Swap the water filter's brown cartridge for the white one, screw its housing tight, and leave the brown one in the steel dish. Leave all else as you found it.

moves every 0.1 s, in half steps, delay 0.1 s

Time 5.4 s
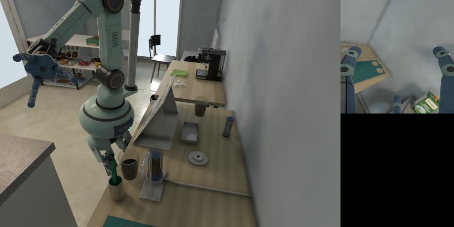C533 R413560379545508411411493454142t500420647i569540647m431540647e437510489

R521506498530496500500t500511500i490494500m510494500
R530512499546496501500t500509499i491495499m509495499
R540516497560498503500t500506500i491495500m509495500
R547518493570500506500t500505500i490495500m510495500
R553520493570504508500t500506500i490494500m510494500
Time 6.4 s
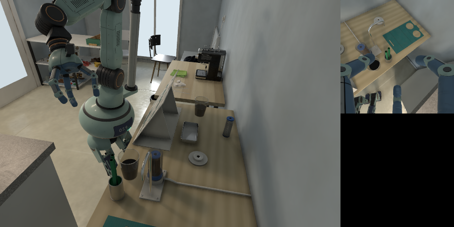C533 R441573377536577448407524472081t500447647i540523647m460523647e439510495

R583542502503518492500t500509500
R583542502501520491500t500502500i494496499m506496499
R583542502499520492500t500511498i483490496m517490496
R585542502499520492500t500505499i495497499m505497499
R581540501503520492500t500501500i505503501m495503501
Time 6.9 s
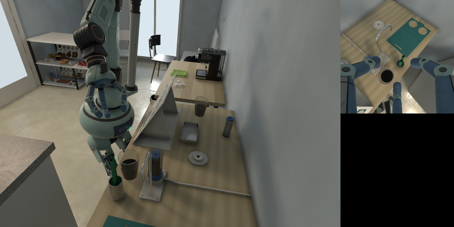C533 R464585378531576442405530490054t500460646i528516645m472516645e436509497

R578540500510520494500
R574536500523524493500
R569528500534528494500
R562524498548534500500
R552522496556538505500
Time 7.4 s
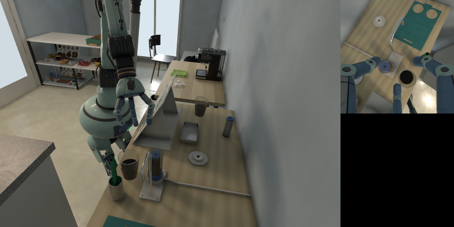C533 R484594379520588458408532521070t500456646i537521647m463521647e440511483

R548522495558540509500
R544522497553538513500
R536520498543530515500
R525518498529522512500
R515516500518514508500
